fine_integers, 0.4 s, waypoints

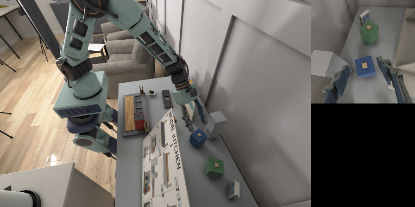R 532 -269 156, 27 -55 -79, -90 -44 0, 69. Base. Camera 314 -602 698, 7 68 -73, 99 -16 -5
53184,-26867,15582,22835,-14208,7756,6905,0,0,0

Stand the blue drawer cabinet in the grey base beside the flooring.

54030,-28195,10486,22851,-14211,7778,6904,-16,5,0
